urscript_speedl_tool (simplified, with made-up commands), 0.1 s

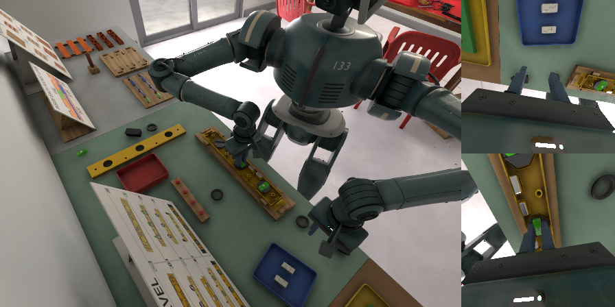R 65 664 511, 0 100 0, -78 0 -63, 13. L 252 594 218, 0 100 0, -63 -1 78, 45. Base. Camera 707, 4 77 63, 100 -5 0

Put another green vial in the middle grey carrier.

right: speedl(in_tool([0.000, 0.000, 0.000, 0.00, 0.00, 0.00]), a=5)
right: rq_move(191)
left: speedl(in_tool([0.000, 0.000, 0.000, 0.00, 0.00, 0.00]), a=5)
left: rq_move(151)
set_base([0.000, 0.000, 0.00])
